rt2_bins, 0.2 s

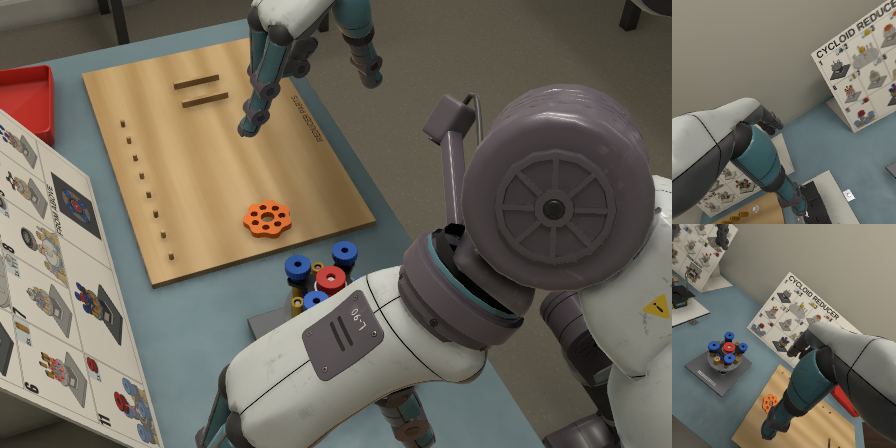R 592 -105 1024, 0 0 -100, 98 19 0, 83, tips 22 -14 152, 22 125 154, 8 54 96. L 734 276 1047, 0 0 -100, -100 0 0, 119, tips 22 14 152, 30 -130 154, 6 -130 154. Camera 824 529 1538, -27 -65 -72, -93 37 1

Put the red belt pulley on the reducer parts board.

0 128 129 127 128 128 127 89 128 132 129 128 122 129 128 128 128 128 128 128 128 128 128 0 128 128 128 128 128 128 128 128 128
